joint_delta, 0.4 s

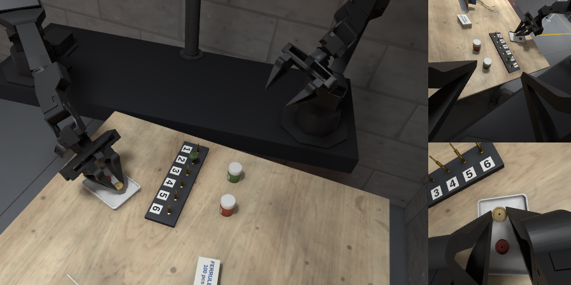R joints 43 40 71 30 40 132, 473 2 34, 16 59 -79, 96 -29 -2, 21. L joints 18 -58 146 30 45 149, 252 331 211, 58 -57 -59, -64 -76 10, 66. Camera 900 281 680, -69 -10 -72, -22 97 8

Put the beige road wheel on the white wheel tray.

R498511505509486487490
